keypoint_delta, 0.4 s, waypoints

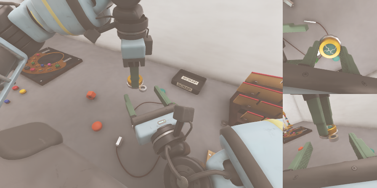R 4 243 224, -37 0 93, 93 -1 37, 80. L -20 220 274, 0 100 0, -9 0 100, 44. Base. Head 28 47. Camera 1152, 0 73 68, 100 0 0

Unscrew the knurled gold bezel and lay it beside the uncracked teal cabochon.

R500500500 L500498491505501484494501517 B499500500
